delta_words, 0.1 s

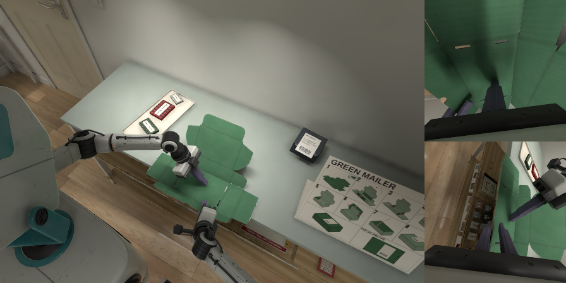R -24 943 333, -5 70 71, 34 -66 67, 21. L -20 954 441, 46 86 -21, 42 0 91, 0. Base. Camera 1776, 1 83 56, 100 -2 0

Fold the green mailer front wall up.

R right 3 up 7 away 4 tipnear 8 tipleft 4 close 1 L left 1 down 10 near 1 tipleft 1 open 1 B500500500
